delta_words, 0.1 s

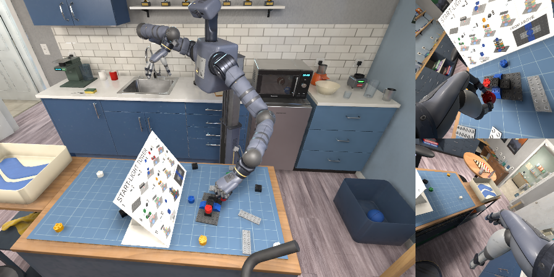R -272 372 1149, 0 100 0, -91 0 -41, 96, tips 15 -12 123, 21 106 124, 4 106 125, -13 107 122, -28 104 102. L 65 717 591, 0 100 0, 94 0 33, 14, tips 17 -26 124, 16 -66 125, 7 -45 62, -10 -43 56, -22 -42 51. Base. Camera 819, 0 57 82, 100 1 0

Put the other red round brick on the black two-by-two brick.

R right 0 L left 32 down 1 away 23 cw 20 close 14t502464484i506536483m500501501r500500500l501500500 B500500500
